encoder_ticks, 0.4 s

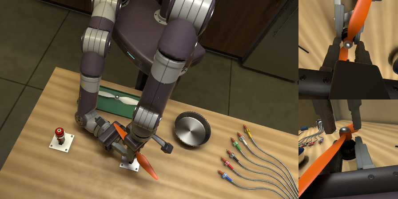R joints -46 98 -12 68 -59 -83 -157, 330 364 935, -26 96 12, 96 27 0, 28. L joints 33 17 21 117 -1 24 -112, 329 365 980, 0 1 -100, -99 -17 -1, 32. Torso joints 756. Base. Camera 601 552 1795, -44 -32 -84, -79 59 18
1526,3161,1910,2817,1372,1101,262,28,2421,2245,2282,3381,2036,2325,773,32,756,0,0,2048

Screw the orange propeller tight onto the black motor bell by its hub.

1526,3162,1909,2815,1371,1102,266,18,2422,2240,2287,3376,2040,2334,1339,32,756,0,0,2048
